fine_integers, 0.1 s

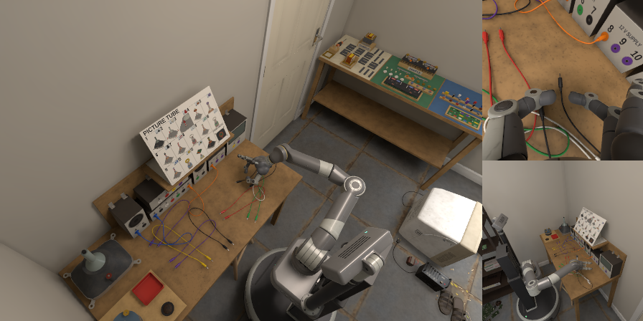R 597 -190 67, 46 46 -76, 79 -61 11, 20, tips 0 -23 158, 30 123 159, 0 20 160, -30 125 157. Camera 117 593 1460, 33 -49 -81, -77 -63 7
59653,-18956,6744,-24535,-12711,-9790,2014,0,-2309,15843,3035,12262,15892,0,2036,16027,-3034,12484,15681

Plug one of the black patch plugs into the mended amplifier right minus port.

59761,-18876,6532,-24549,-12713,-9779,2000,0,-2312,15850,3034,12519,15642,0,2054,16039,-3034,12507,15716
